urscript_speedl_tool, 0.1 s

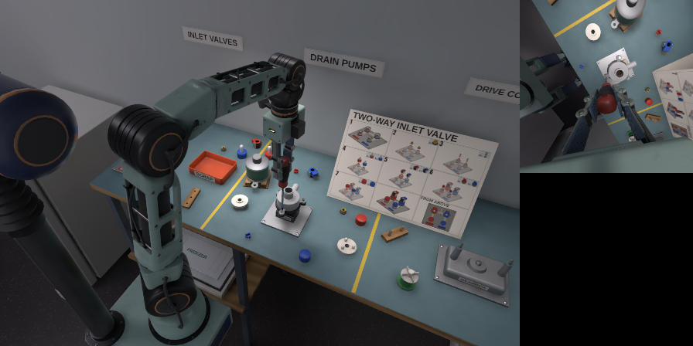R 48 621 695, 0 100 0, 62 0 79, 31. Base. Camera 868, -1 68 74, 100 2 0

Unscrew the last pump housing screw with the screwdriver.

speedl(in_tool([0.000, 0.000, 0.000, 0.00, 0.00, 0.00]), a=5)
rq_move(255)
set_base([0.000, 0.000, 0.00])
